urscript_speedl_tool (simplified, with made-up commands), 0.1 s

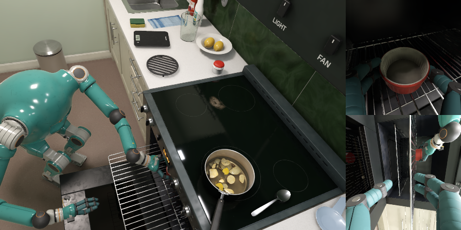R -269 1223 443, 89 22 40, 20 -97 9, 41, tips 0 -30 145, 12 29 147, -12 29 146. L 109 1183 637, 90 44 -3, -5 3 -100, 83, tips 0 52 146, 12 -49 147, -12 -46 147. Camera 1764, 7 75 65, 100 -10 0

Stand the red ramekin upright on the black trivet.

right: speedl(in_tool([0.000, 0.000, 0.000, 0.00, 0.00, 0.00]), a=5)
right: rq_move(170)
right: set_thumb([0.000, 0.000, 0.000])
right: set_index([0.000, 0.000, 0.000])
right: set_middle([0.000, 0.000, 0.000])
left: speedl(in_tool([0.015, 0.023, -0.067, 0.00, 0.00, 0.00]), a=5)
left: rq_move(117)
left: set_thumb([0.000, 0.000, 0.000])
left: set_index([0.000, 0.000, 0.000])
left: set_middle([0.000, 0.000, 0.000])
